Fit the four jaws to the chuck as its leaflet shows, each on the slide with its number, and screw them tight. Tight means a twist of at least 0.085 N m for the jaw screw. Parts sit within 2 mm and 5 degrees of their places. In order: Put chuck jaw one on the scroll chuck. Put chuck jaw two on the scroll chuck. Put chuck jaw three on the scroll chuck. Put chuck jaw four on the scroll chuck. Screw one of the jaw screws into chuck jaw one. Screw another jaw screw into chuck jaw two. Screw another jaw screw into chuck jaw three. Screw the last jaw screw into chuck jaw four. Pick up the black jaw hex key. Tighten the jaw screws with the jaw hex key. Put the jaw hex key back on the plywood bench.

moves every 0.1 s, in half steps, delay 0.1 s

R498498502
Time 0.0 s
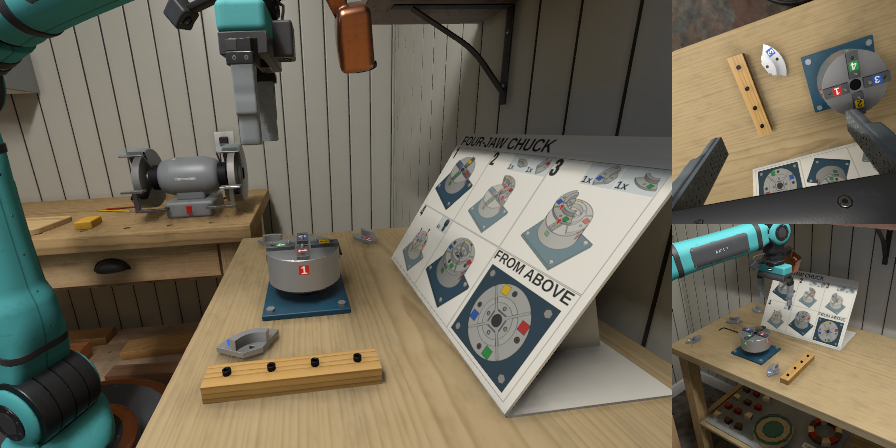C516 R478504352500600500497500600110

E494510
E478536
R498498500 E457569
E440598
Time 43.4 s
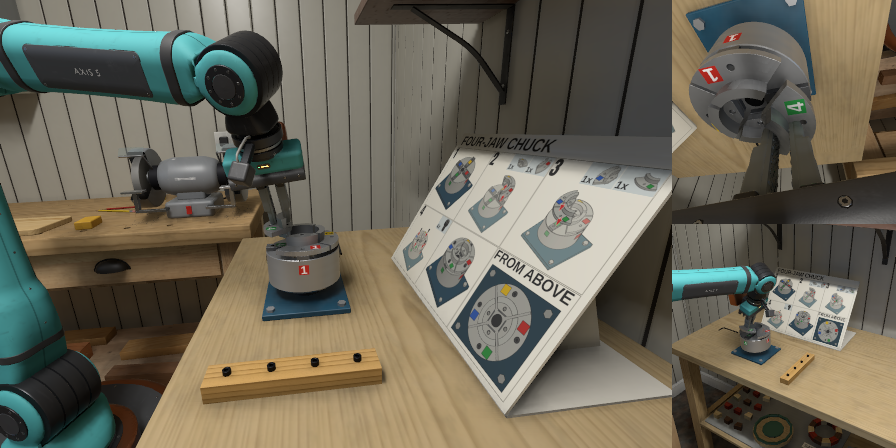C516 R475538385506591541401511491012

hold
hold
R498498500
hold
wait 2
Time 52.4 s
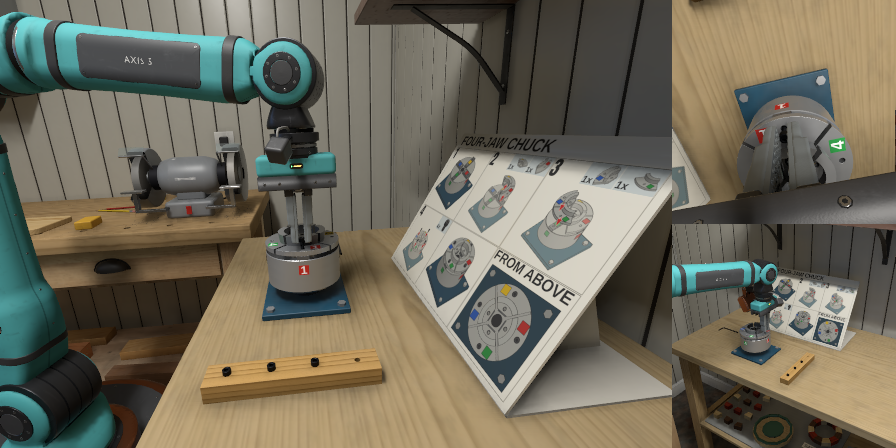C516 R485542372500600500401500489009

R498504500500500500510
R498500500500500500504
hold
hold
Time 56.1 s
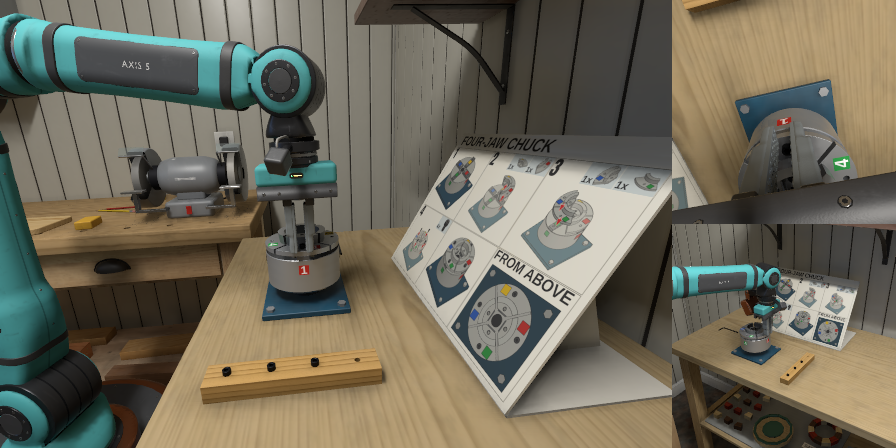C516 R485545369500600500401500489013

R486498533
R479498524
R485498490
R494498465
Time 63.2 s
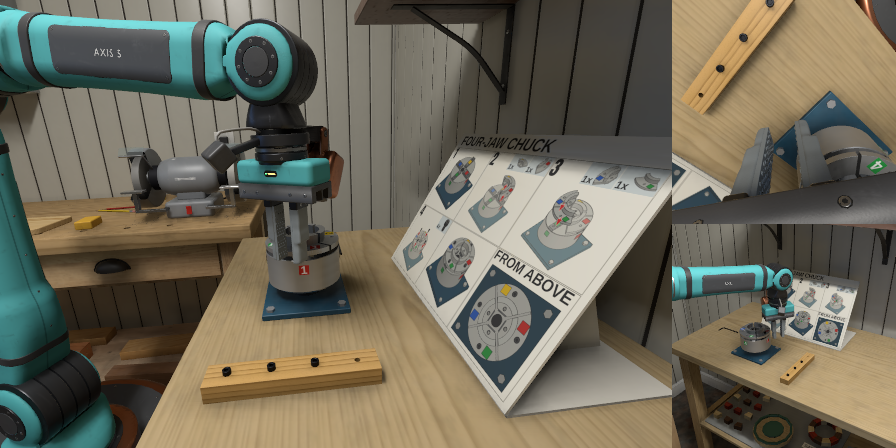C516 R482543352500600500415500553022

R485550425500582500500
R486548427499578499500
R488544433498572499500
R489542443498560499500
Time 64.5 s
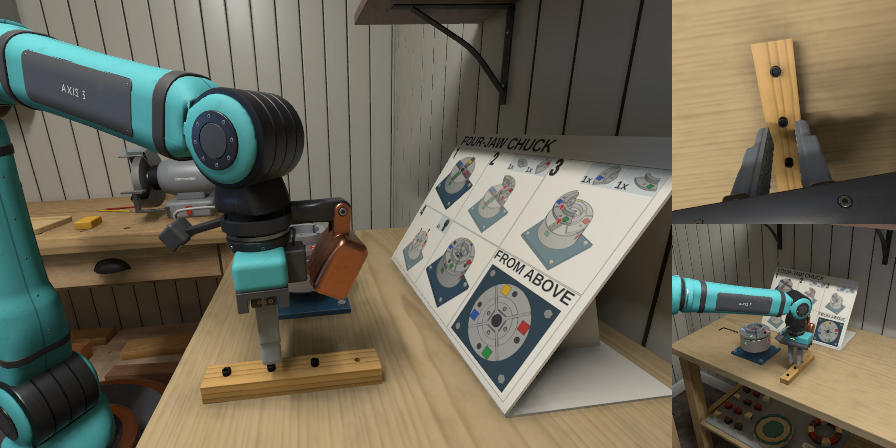C516 R479561330500600500479500598022

hold
R498510502
R498520502
R500526502
R500524502
R500514502498500500500
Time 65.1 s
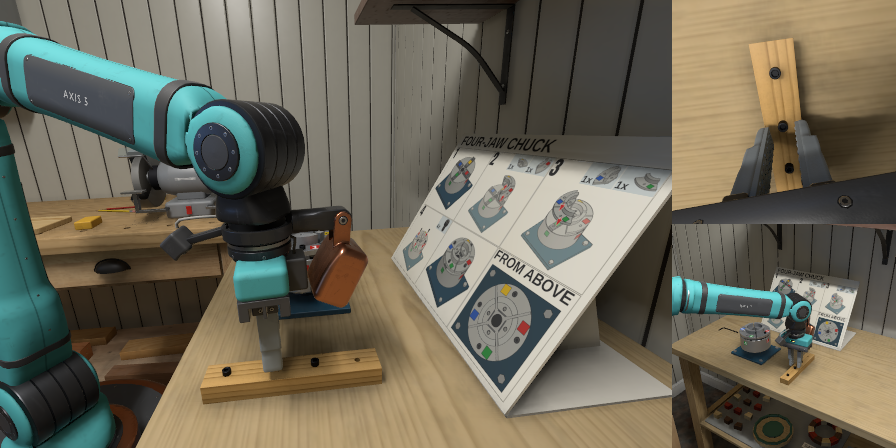C516 R479564330500600500479500598022

R498506500
hold
R498498502
R498498502500500500478
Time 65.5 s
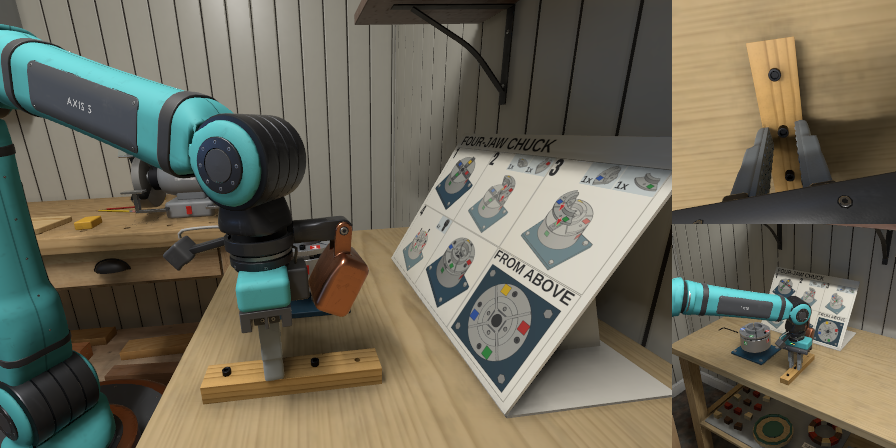C516 R479566330500600500479501598022

hold
hold
hold
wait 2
R500486502
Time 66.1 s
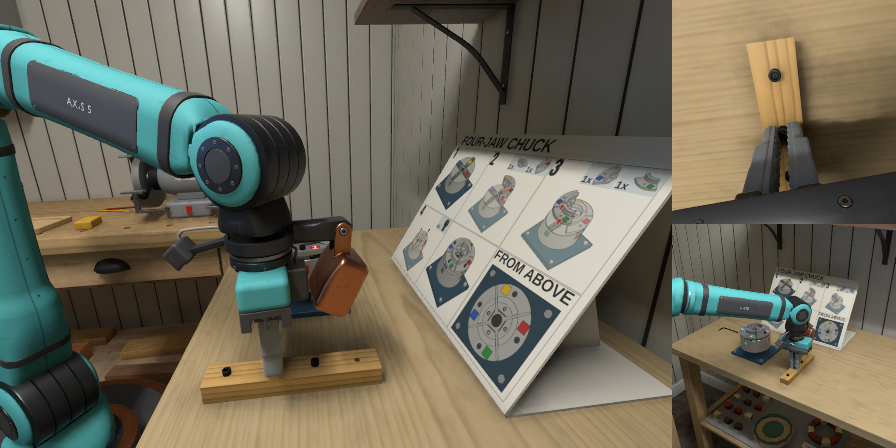C516 R479566330500600500479500598009

R500472502
R501450506
R503436515498498500500
R517430546495498497500
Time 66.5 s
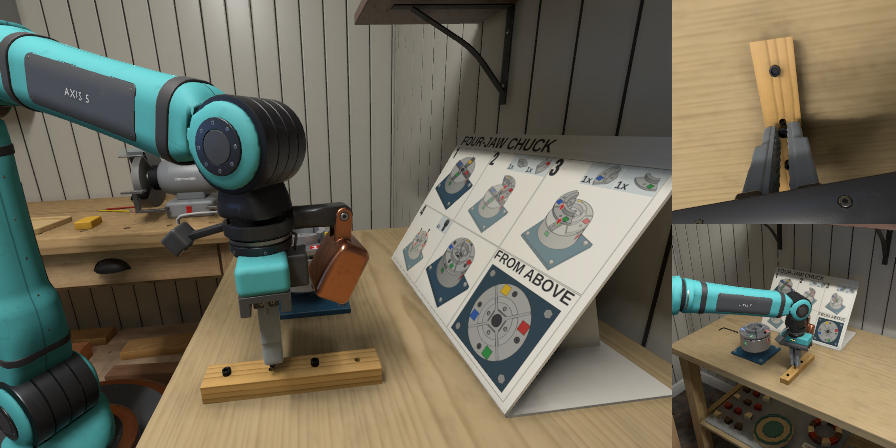C516 R479561331500600500479500598009

R531432576491498496500
R543432604489500495500
R549430613491502494500
R550424618497506495500
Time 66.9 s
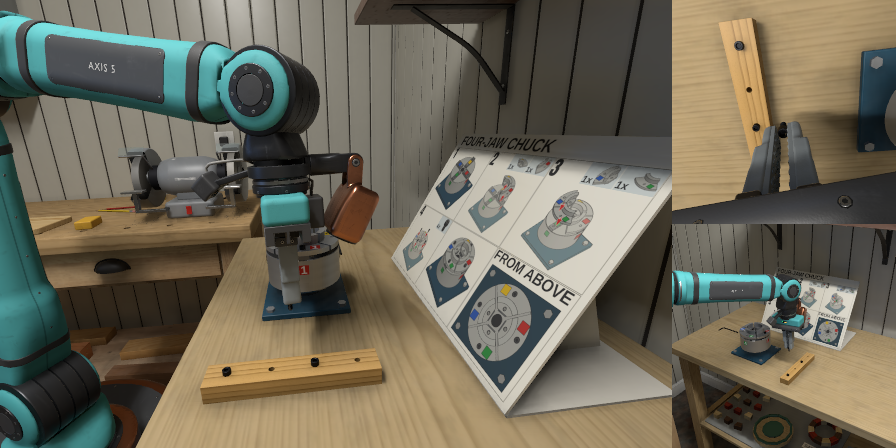C516 R485549344502600494479507597009

R546422618502510498500
R540430625508512502500
R532446630509512504500
R525468630511510504500
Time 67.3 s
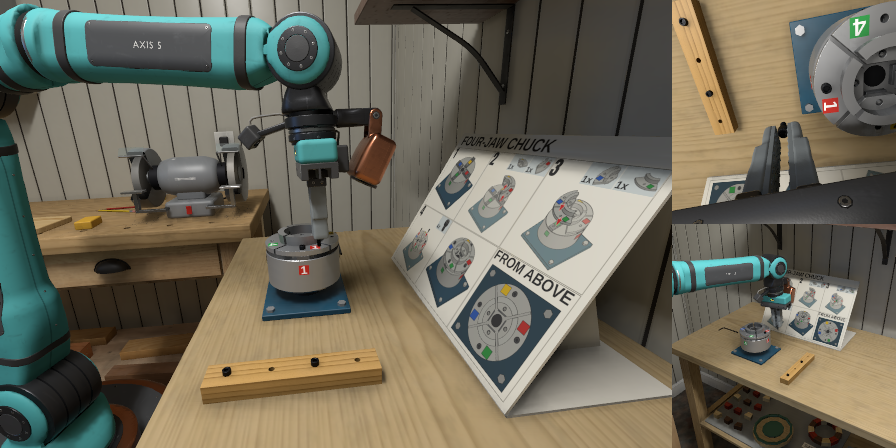C516 R493536365503600494484506599009

R516492620510508503500
R508518590508506503500
R503534559
R501538528
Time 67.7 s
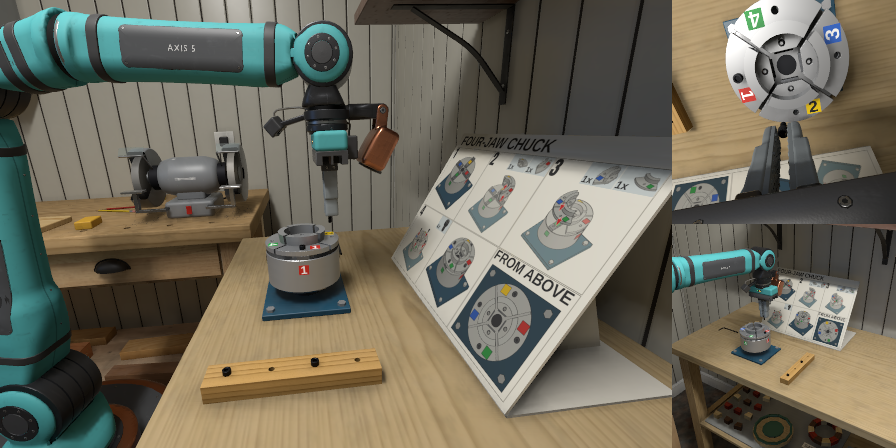C516 R496535385500600498489502599009

R499530510
R498516502
R498506500
hold
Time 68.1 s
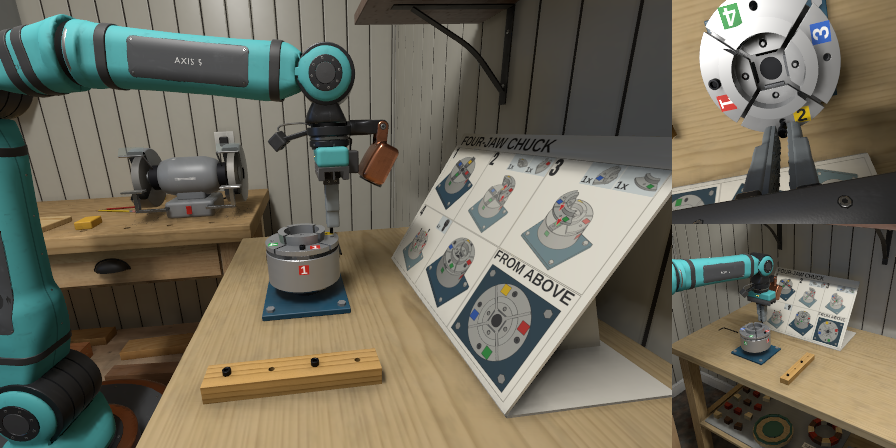C516 R497541387500600499489501599009

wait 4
R498504500
R498510498
R498516498
R498516498
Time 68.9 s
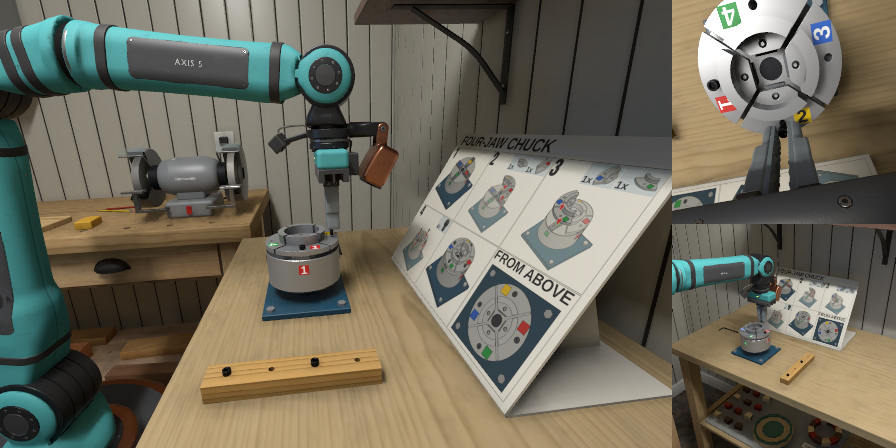C516 R497542387500600499489501599009

R498510500
R498504500500500500510
R498500500500500500504
hold
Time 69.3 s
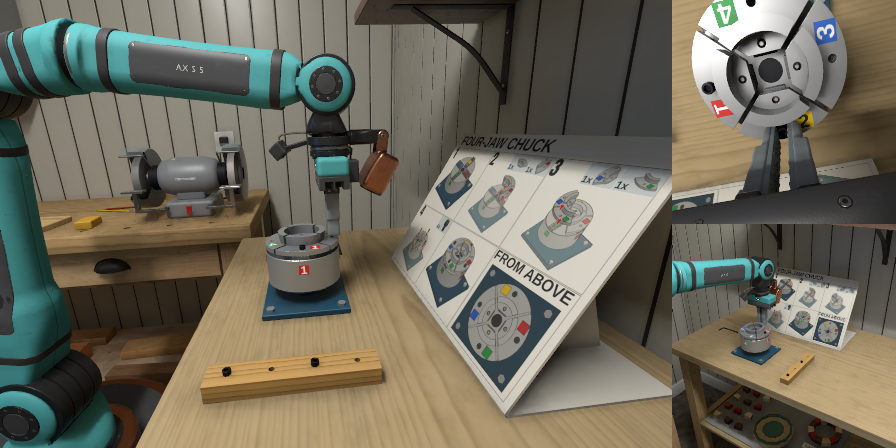C516 R497544387500600499489501599009

R498502498502502500500
R503504494
R515504494
R524500496
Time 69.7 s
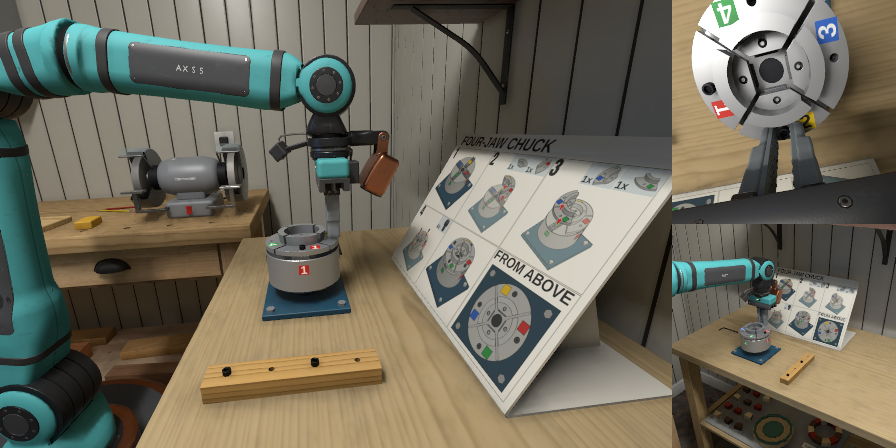C516 R497545386500600500490500599014

R521500506
R509498515
R480498516
R461496506
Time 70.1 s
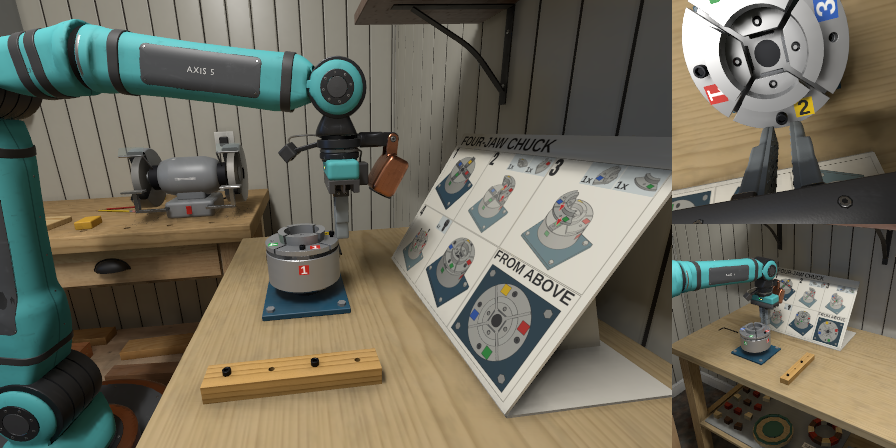C516 R500545387499600500490500599013

R465496490
R480496482500500500500
R514498485
R537500496
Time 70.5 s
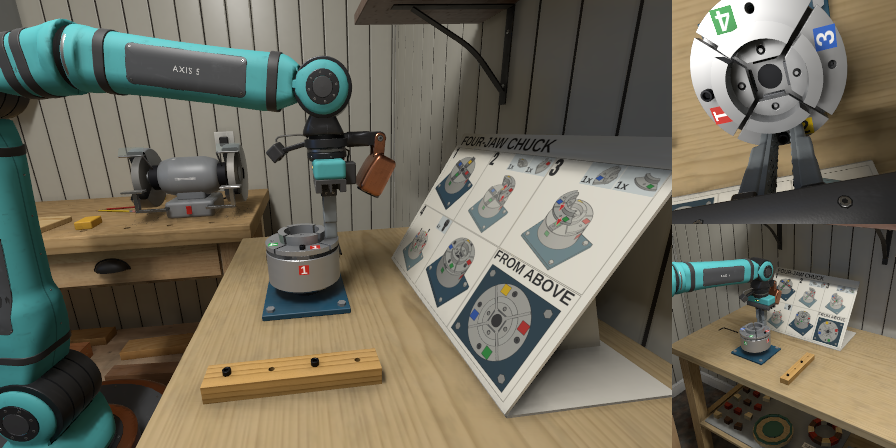C516 R495545386500600500490500599013

R533500509
R514498516
R482496514
R461496504
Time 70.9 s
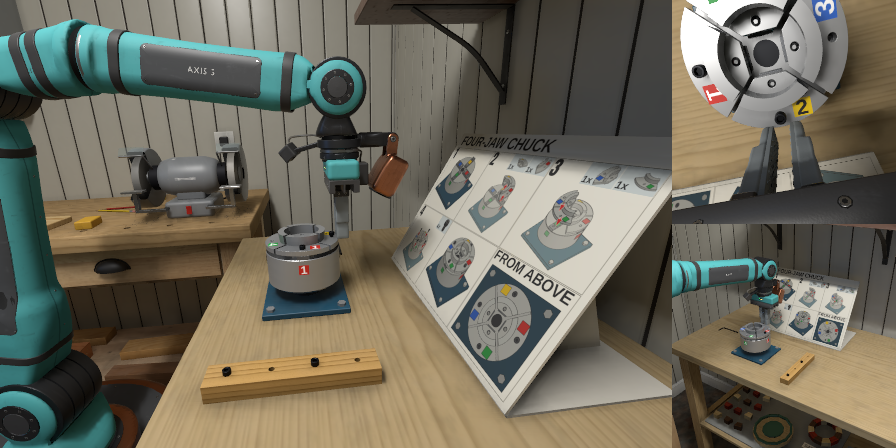C516 R500545387500600500490500599013

R465498490
R480498482
R512498485
R535498496
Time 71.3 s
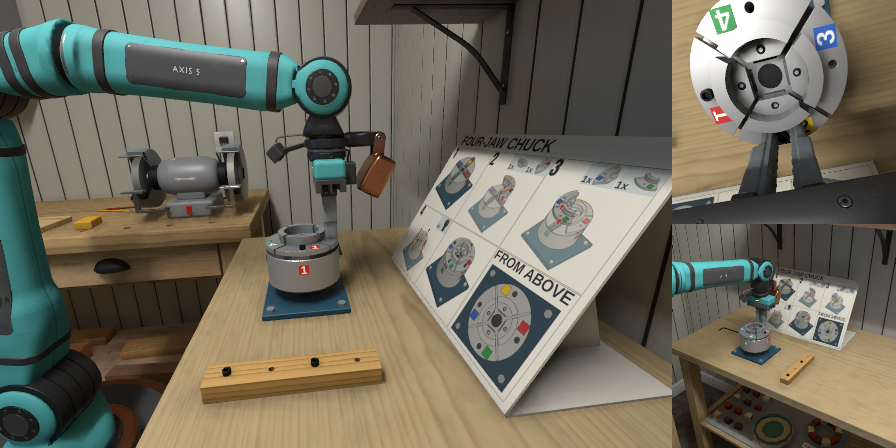C516 R495545386500600500490500599013

R533498509
R514498516
R482498514
R461498504
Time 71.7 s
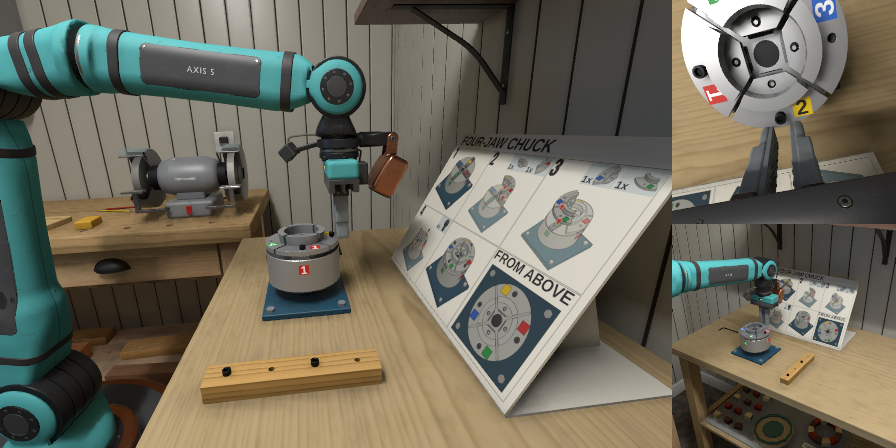C516 R500545387500600500490500599013

R465496490
R482496482
R514498485
R537500496
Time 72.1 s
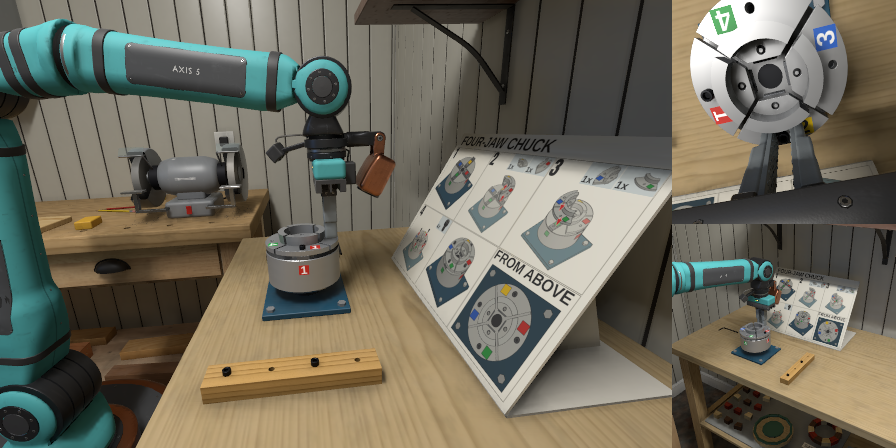C516 R495545386500600500490500599013

R533500509
R514498516
R482496514
R461496504
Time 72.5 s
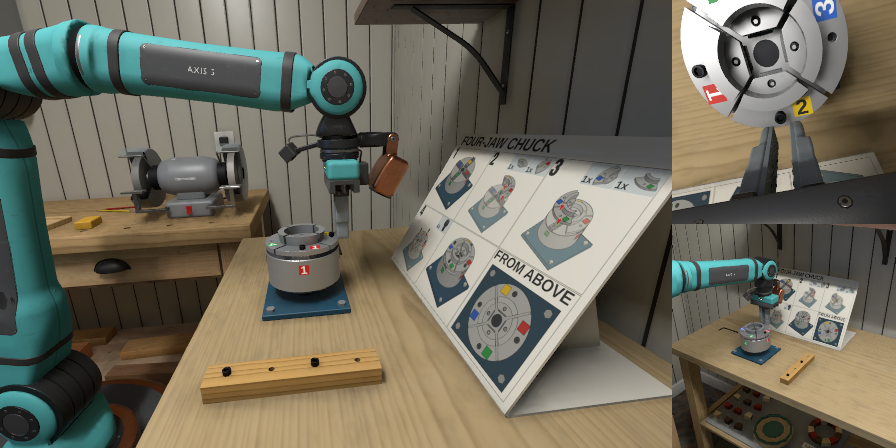C516 R500545387499600500490500599013

R465498488
R480498482
R511498487
R537500496
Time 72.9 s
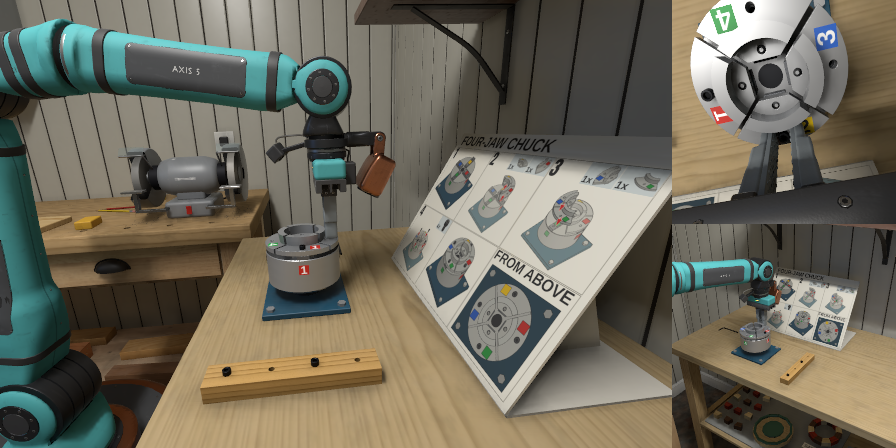C516 R495545386500600500490500599013

R533498507
R514498516
R482498514
R461498508
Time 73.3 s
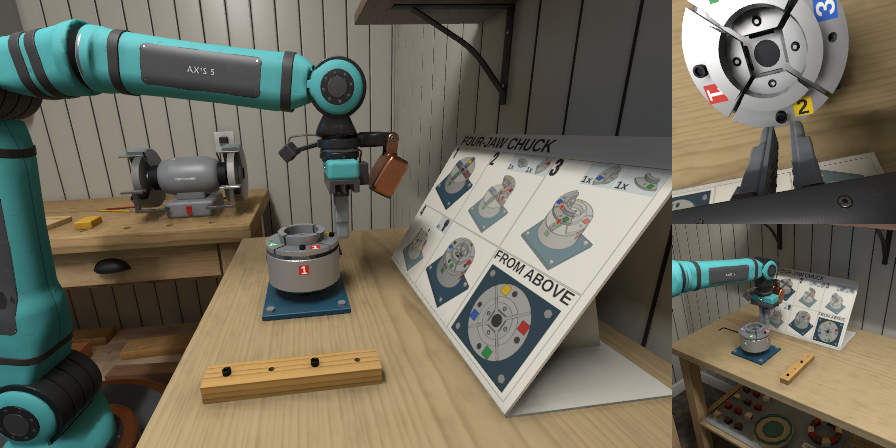C516 R500545387499600500490500599013

R464496500
hold
hold
R498498504
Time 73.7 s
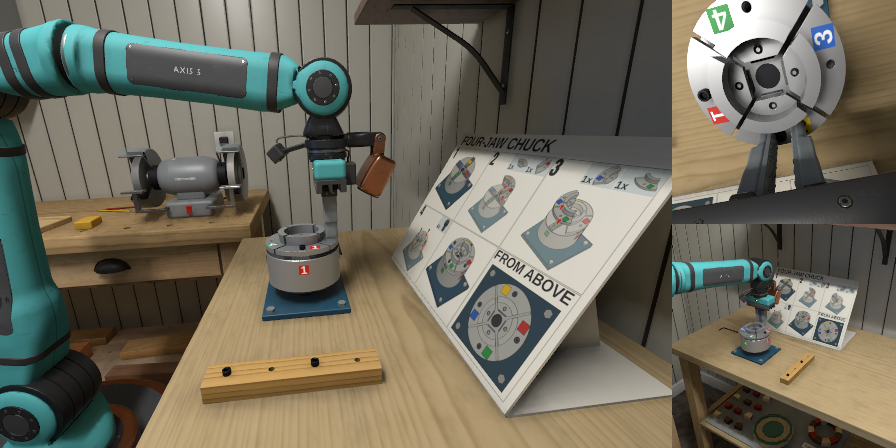C516 R495545387500600500490501599015

hold
R498498502
R499498494
R503498486
R519498488
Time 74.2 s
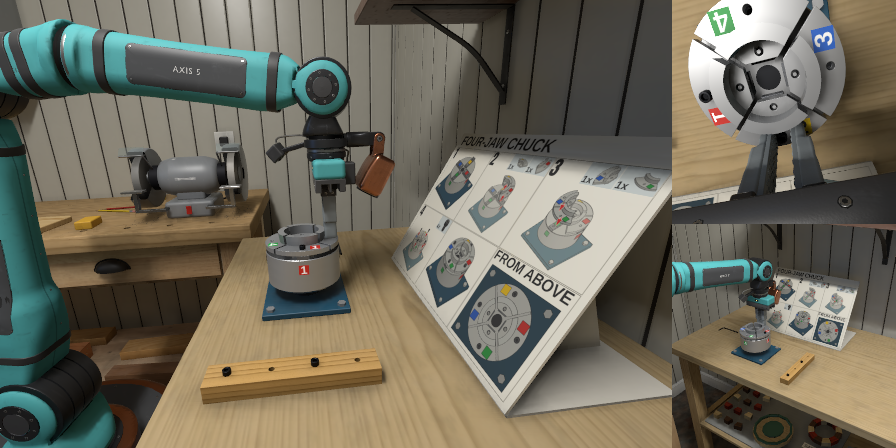C516 R495545387500600499490501599013

R535498496
R531498509
R514498516
R482498514
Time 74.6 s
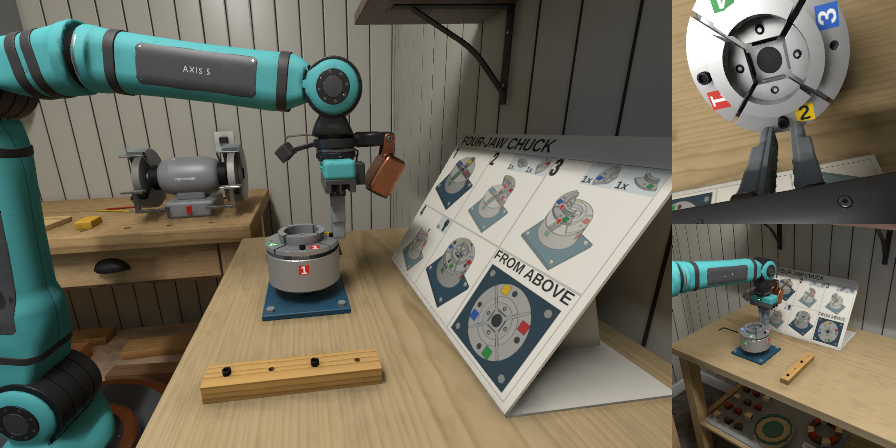C516 R500545387500600500490500599013

R461498504
R465498490
R480496482
R513498487
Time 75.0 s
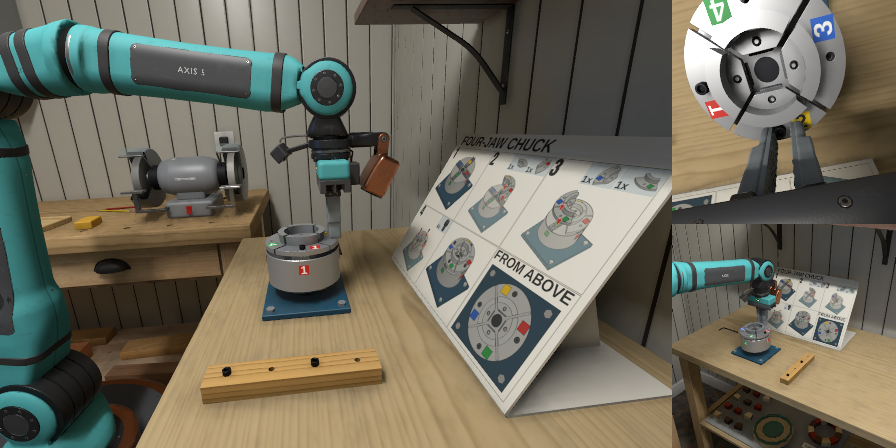C516 R496545387500600500490500599013

R537498496
R533498507
R514498516
R480498514
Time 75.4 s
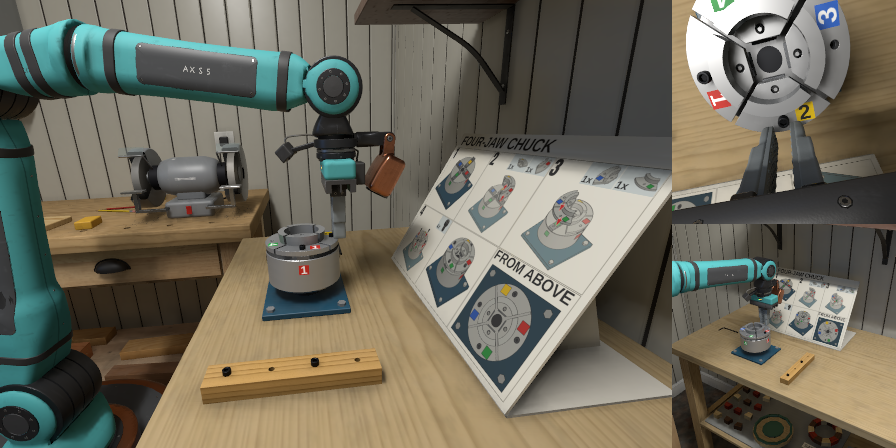C516 R500545386500600500490500599013

R461498506
R465496490
R480496482
R512498485
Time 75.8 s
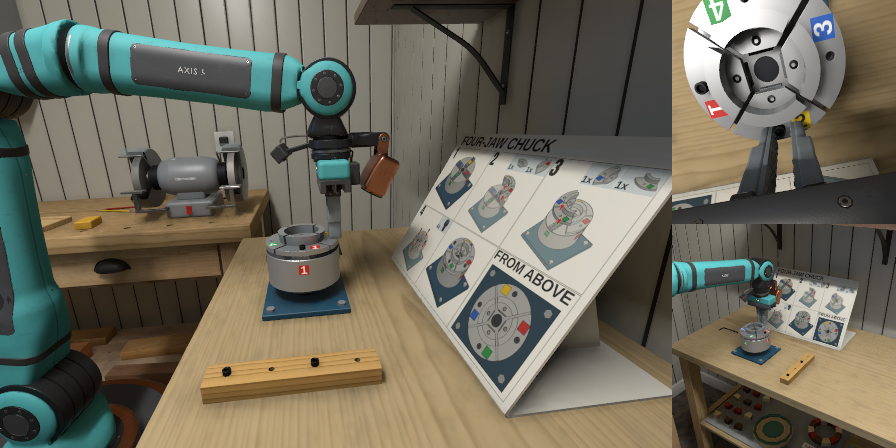C516 R496545387500600500490500599013

R535500496
R533500509
R514498516
R482496514
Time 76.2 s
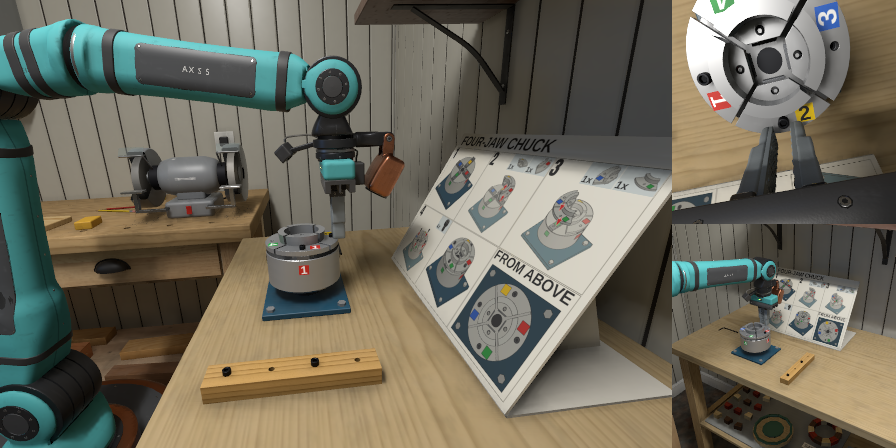C516 R500545387500600500490500599013

R461496504
R467498491
R480498484
R512498485
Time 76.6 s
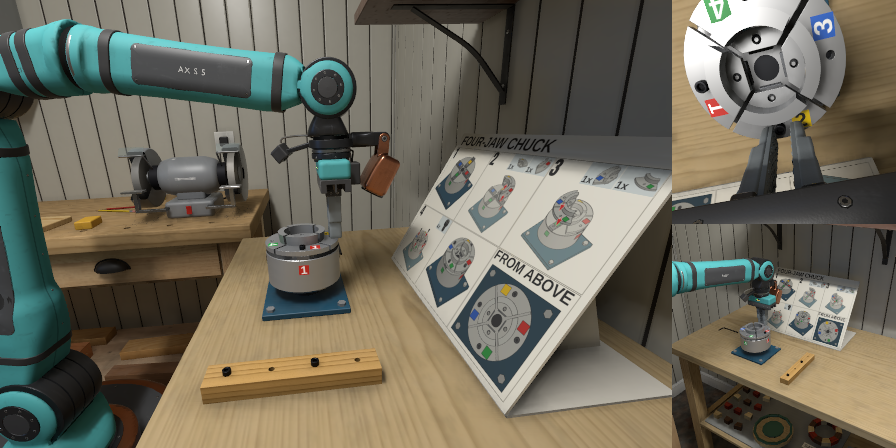C516 R496545387501600500490500599013

R535500496
R533498507
R514498516
R482496514
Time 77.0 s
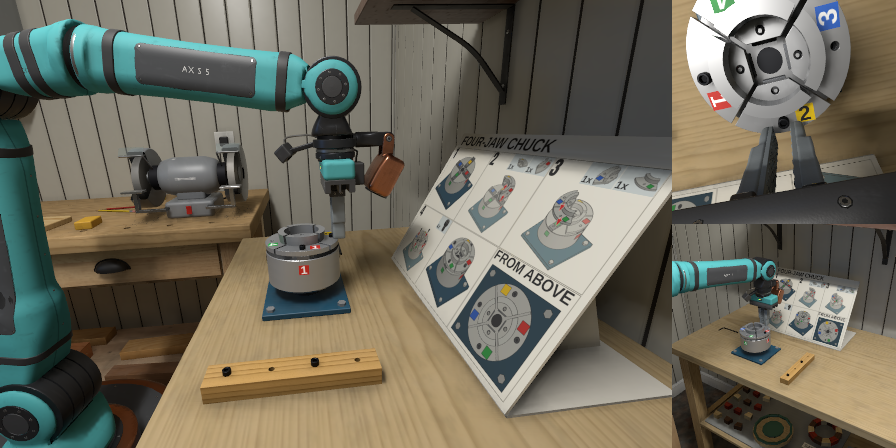C516 R500545386500600500490500599013

R461496506
R465498490
R472498481
R496496485
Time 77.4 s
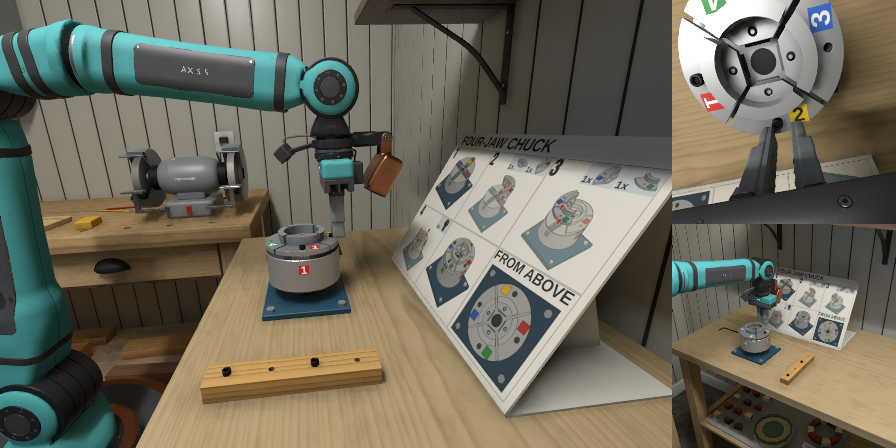C516 R498545387501600500489500599014

R525500495500500502509
R526498503
R515494508
R499486508
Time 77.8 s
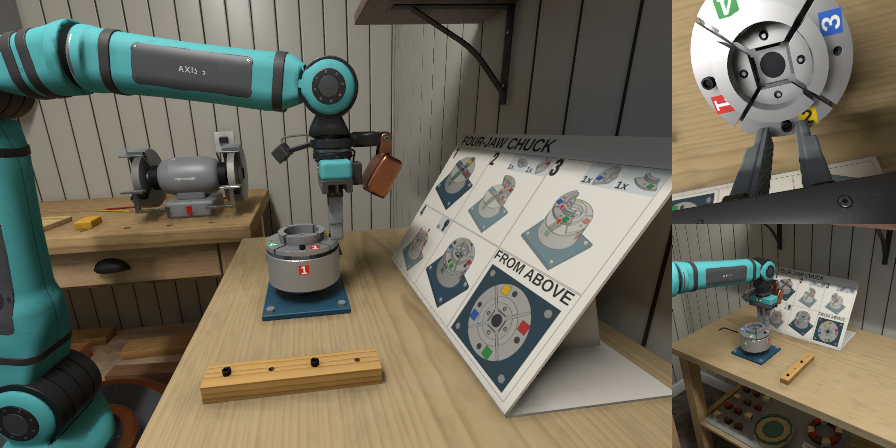C516 R499545386500600500490500599022

R491484505
R492488501
hold
hold
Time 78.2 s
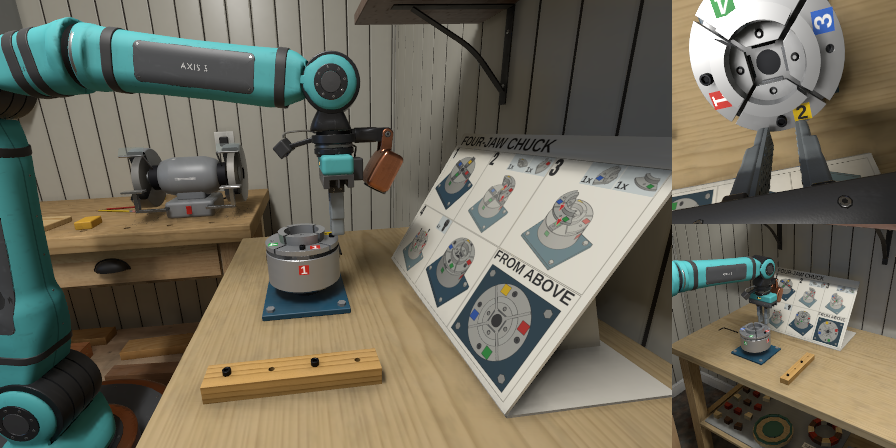C516 R498543387500600500490500599022

hold
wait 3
R498486500
R500472498
R497452490
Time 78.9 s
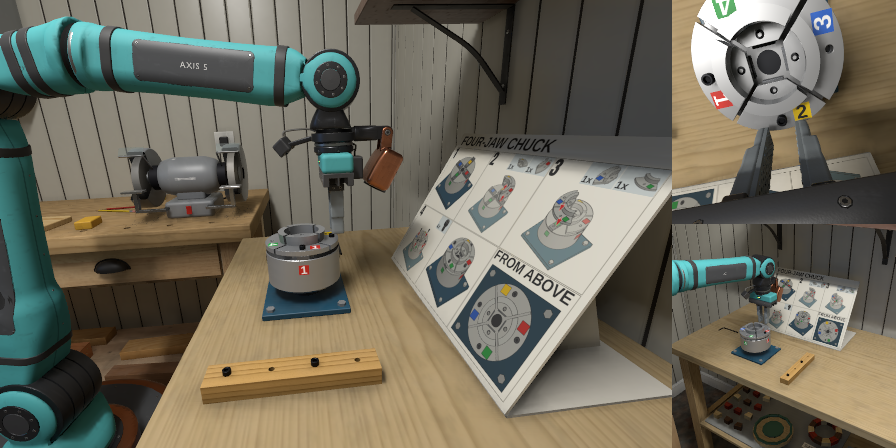C516 R498542387500600500490500599022

R491442475
R474456441
R456480405502498498500
R442510381
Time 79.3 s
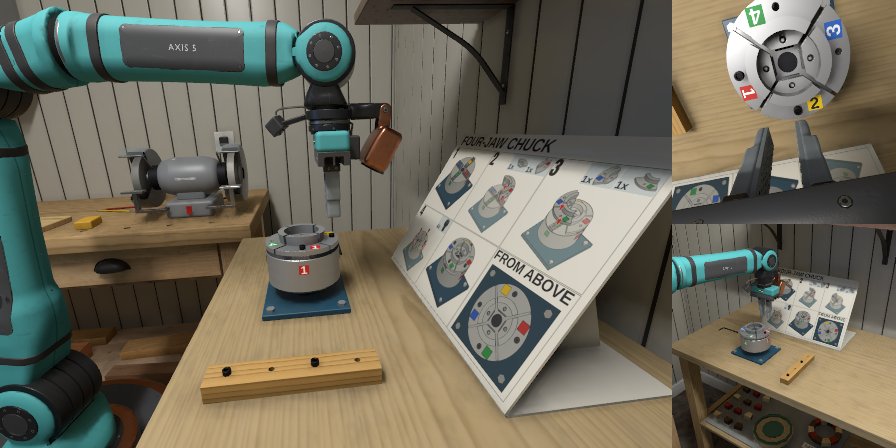C516 R496534380500600500490500599022

R435530376502498500500
R433546380502498502500
R431558383502498502500
R429564387500496502500
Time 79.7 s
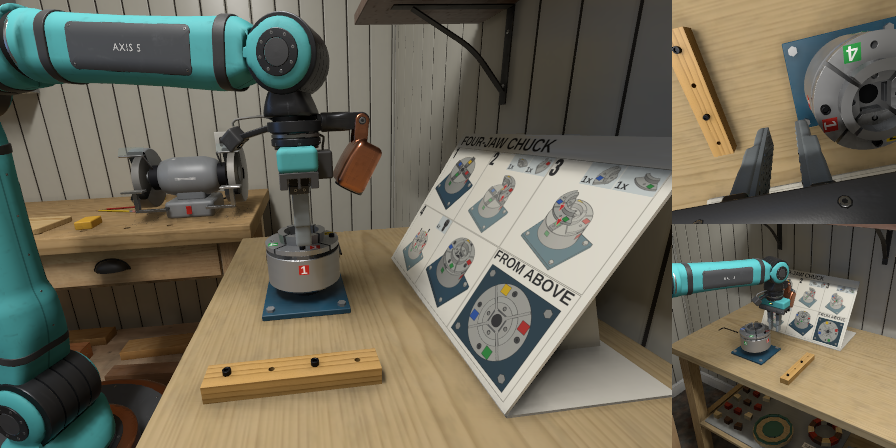C516 R485540359500600502488498599022

R426566392498494502500
R432564399498492502500
R438560407496490499500
R449552422496490499500
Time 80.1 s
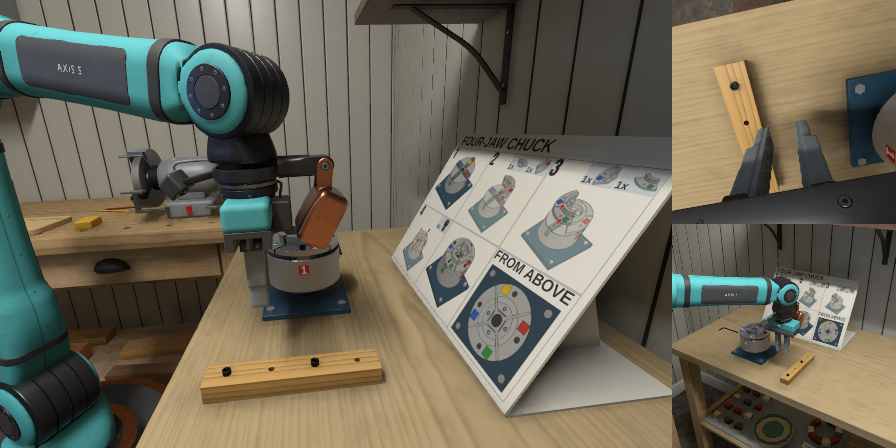C516 R473551340500600503485497599022

R459544439494492499500
R475534461496494499500
R486526479496496499500
R491514492
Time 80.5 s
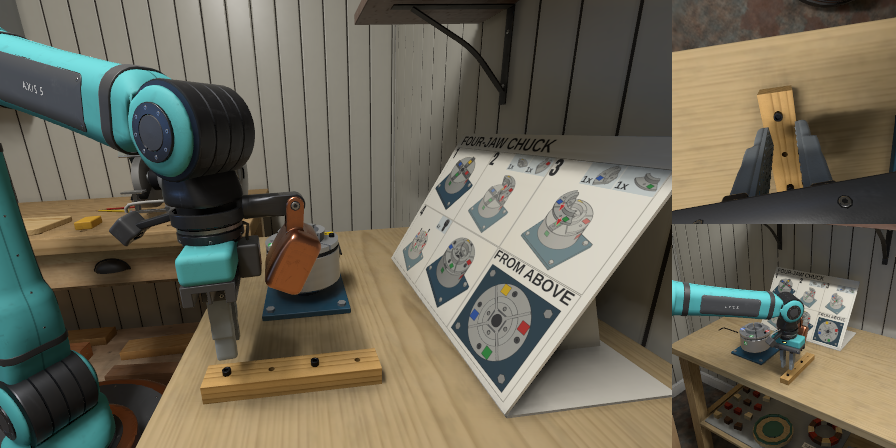C516 R467559330500600501480499598022

hold
hold
hold
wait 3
R500510502
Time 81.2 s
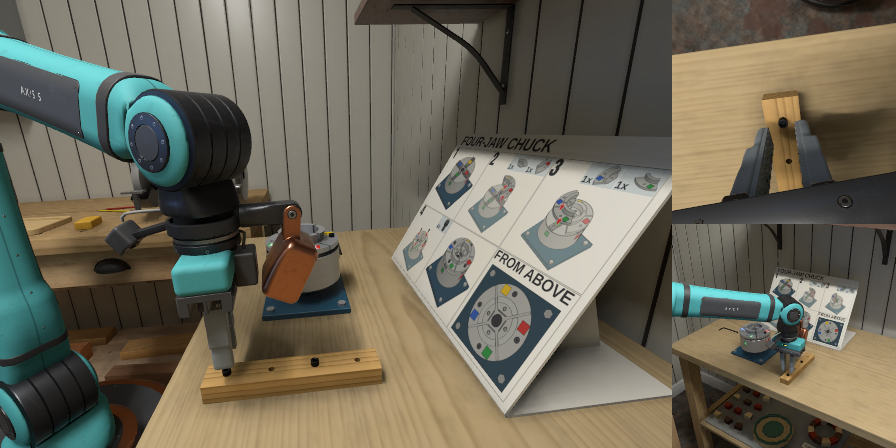C516 R466561329500600500479500598022

R500522500
R500528500
R500524500
R500512502500500500500
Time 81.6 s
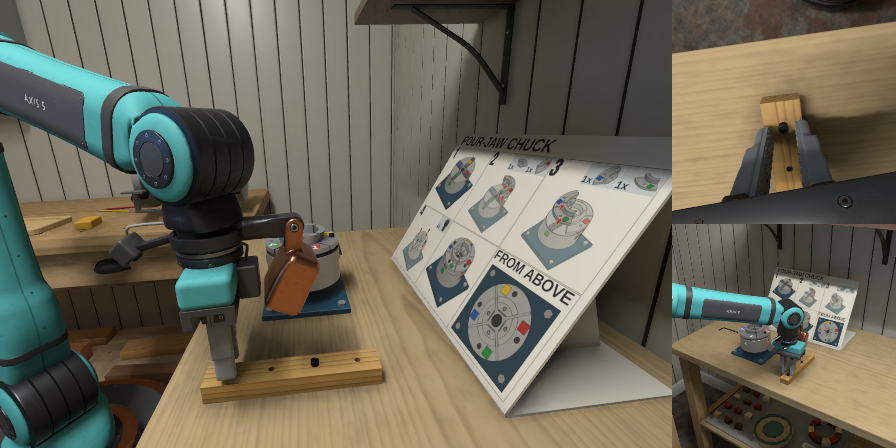C516 R467565329500600500479500598022

hold
hold
R498498502500500500478
hold
hold
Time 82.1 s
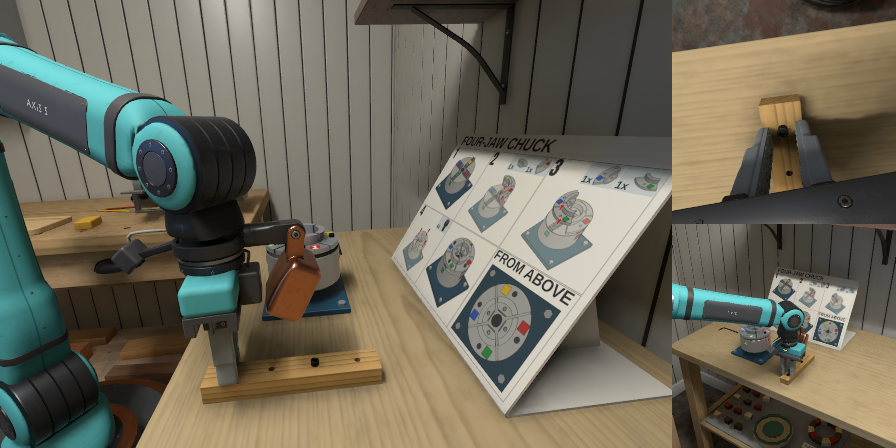C516 R467566329500600500479500598022

hold
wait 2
R498484502
R500470502
R500446510500494498500
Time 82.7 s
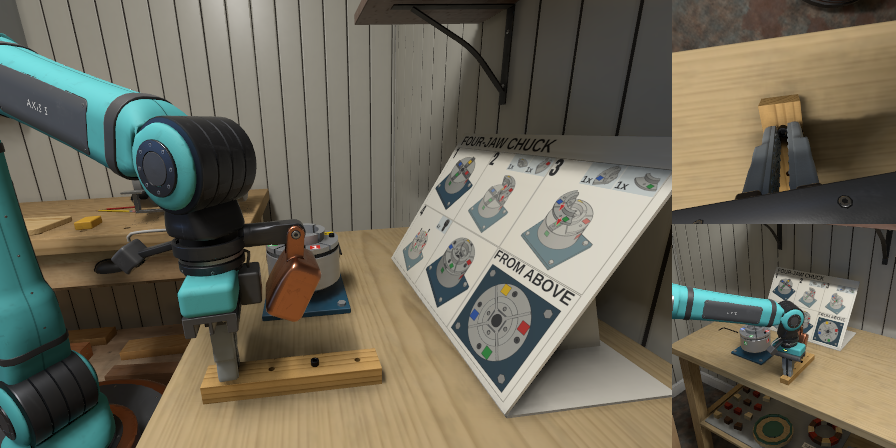C516 R467566329500600500479500598009

R501430523500486498500
R505424554500466498500
R511426583501446496500
R515430609501432496500
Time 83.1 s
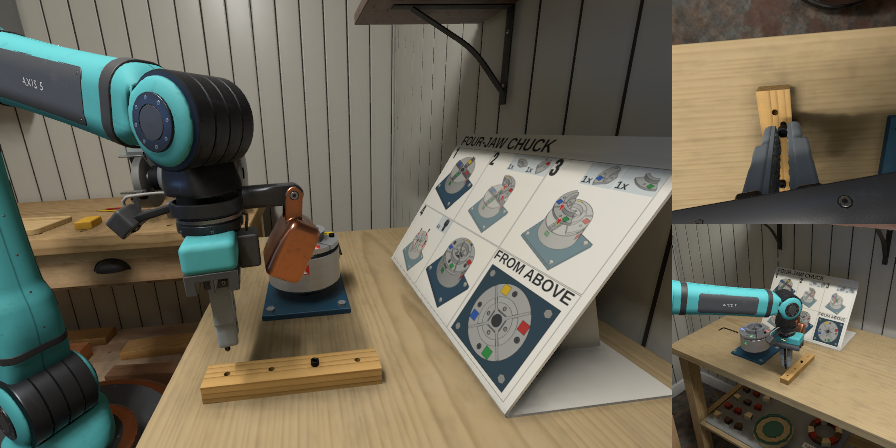C516 R467555333501600500471500596009

R516428619502426496500
R519428621502426496500
R522430623503426500500
R526436624503426500500
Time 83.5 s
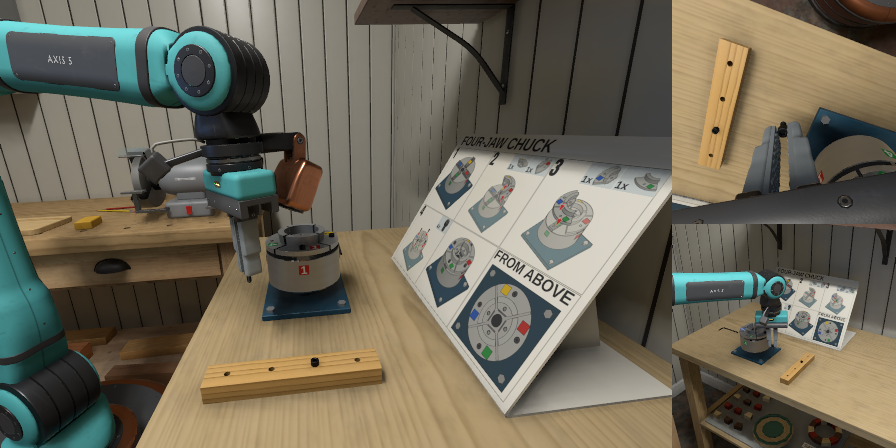C516 R470543352503600501434501575009

R528446629503424503500
R530464631501424502500
R531480631499424503500
R532498625498428501500
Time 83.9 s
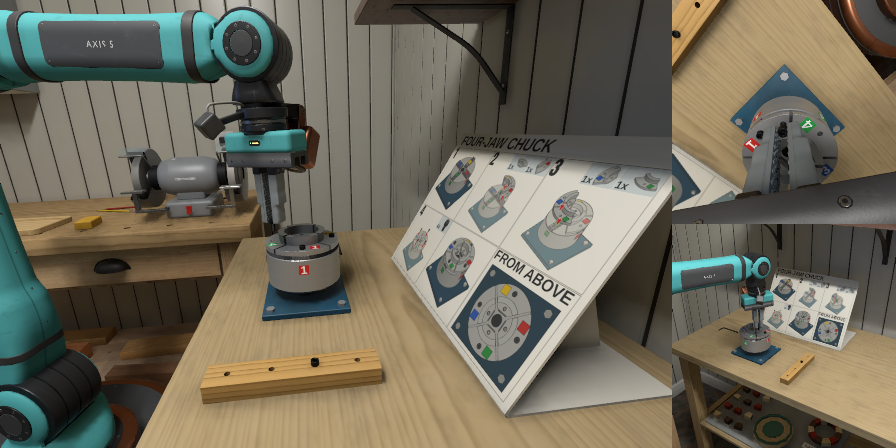C516 R475533374501600502407500538009

R530510614498434501500
R523528590500448500500
R514540563500464500500
R507542534500480500500
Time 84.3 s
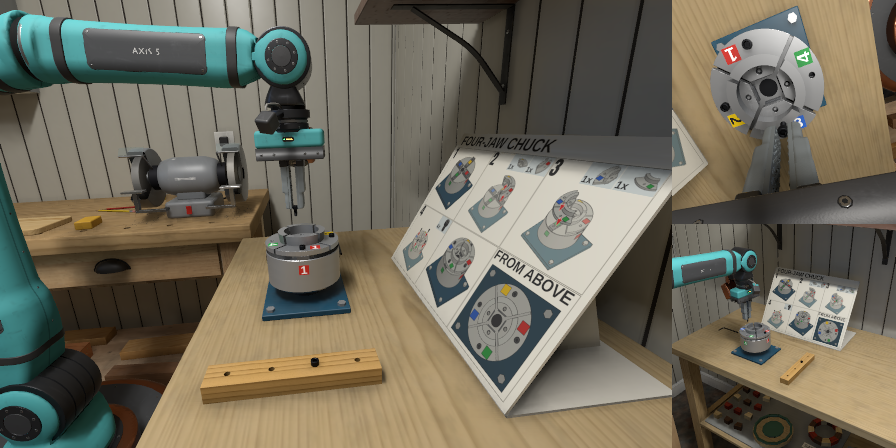C516 R481534395500600500400500498009

R501534514
R500520504
R498508500
hold
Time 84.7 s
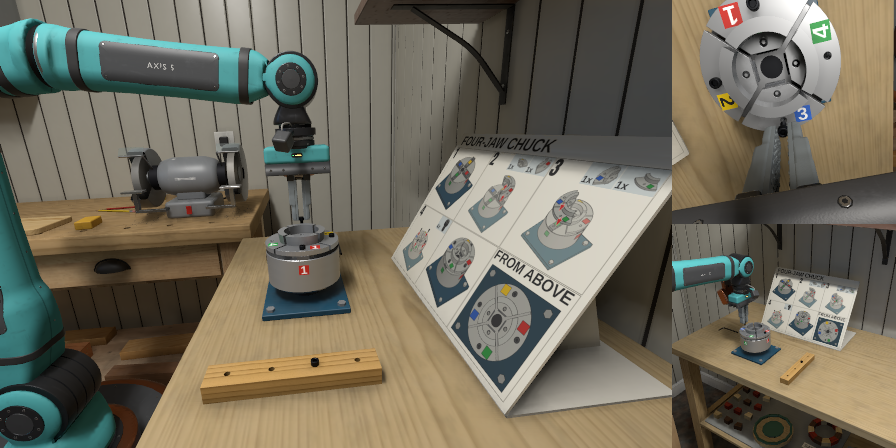C516 R482541399500600500401500489009

hold
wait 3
R498504500
R498510500
R498514500
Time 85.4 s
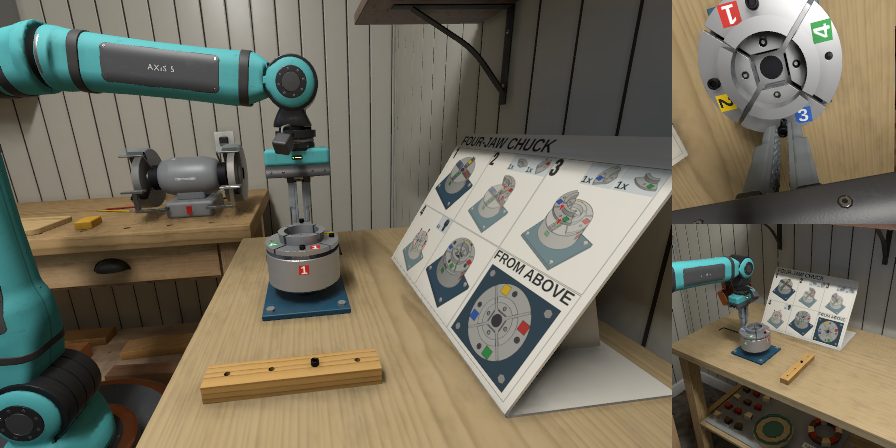C516 R482542399500600500401500489009

R498514500
hold
R498504500500500500510
R498498500500500500504
